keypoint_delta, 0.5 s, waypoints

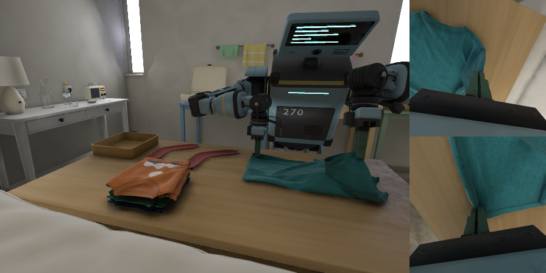R 216 325 901, 0 100 1, -32 0 -95, 3. L 427 219 602, -8 96 -25, -32 -26 -91, 3. Base. Camera 354, 0 27 96, 100 0 0

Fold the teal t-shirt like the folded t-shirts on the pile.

R501500501502501502498501494 L516517547495495486498500493 B500500500
